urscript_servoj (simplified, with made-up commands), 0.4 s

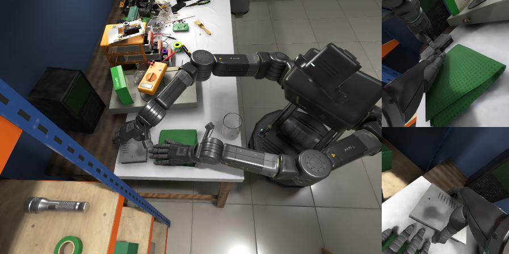R joints 133 38 -98 56 64 -75 59, 803 -395 768, 5 -4 -100, 78 -62 7, 96, tips 15 -20 118, 21 114 119, 4 115 120, -13 116 116, -28 113 96. L joints 122 -15 -86 42 91 -45 2, 705 -251 726, 9 -19 -98, -56 80 -21, 30, tips 56 -104 75, 27 -144 96, 4 -153 102, -18 -145 98, -39 -121 88. Torso joints 21. Camera 847 73 1530, -30 -42 -86, -74 67 -7
right: servoj([2.3249, 0.6552, -1.7061, 0.9770, 1.1231, -1.3115, 1.0329])
right: rq_move(0)
right: set_thumb([0.015, -0.020, 0.118])
right: set_index([0.021, 0.114, 0.119])
right: set_middle([0.004, 0.115, 0.120])
right: set_ring([-0.013, 0.116, 0.116])
right: set_little([-0.028, 0.113, 0.096])
left: servoj([2.1365, -0.2549, -1.5067, 0.7326, 1.5867, -0.7936, 0.0401])
left: rq_move(175)
left: set_thumb([0.056, -0.104, 0.075])
left: set_index([0.027, -0.144, 0.096])
left: set_middle([0.004, -0.153, 0.102])
left: set_ring([-0.018, -0.145, 0.098])
left: set_little([-0.039, -0.121, 0.088])
set_torso([0.021])

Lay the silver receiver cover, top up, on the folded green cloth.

right: servoj([2.3165, 0.6553, -1.7065, 0.9784, 1.1204, -1.3053, 1.0381])
right: set_thumb([0.015, -0.023, 0.117])
right: set_index([0.021, 0.115, 0.118])
right: set_ring([-0.013, 0.116, 0.117])
left: servoj([2.1362, -0.2558, -1.5066, 0.7308, 1.5874, -0.7949, 0.0384])
left: rq_move(176)
left: set_thumb([0.055, -0.103, 0.074])
left: set_index([0.027, -0.144, 0.097])
left: set_little([-0.040, -0.123, 0.085])
